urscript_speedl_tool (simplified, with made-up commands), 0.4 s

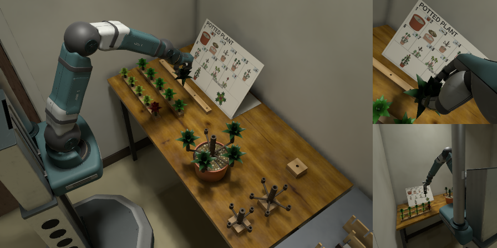R -17 995 1110, -6 99 10, 81 0 58, 16, tips 15 25 124, 16 67 125, 6 45 63. Base. Camera 1976, 0 77 64, 100 0 0

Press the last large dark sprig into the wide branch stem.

speedl(in_tool([-0.223, -0.062, -0.060, -0.05, 0.01, 0.40]), a=5)
rq_move(253)
set_thumb([0.004, 0.000, 0.001])
set_index([0.000, 0.000, 0.000])
set_middle([0.000, 0.000, 0.000])
set_base([0.000, 0.000, 0.000])
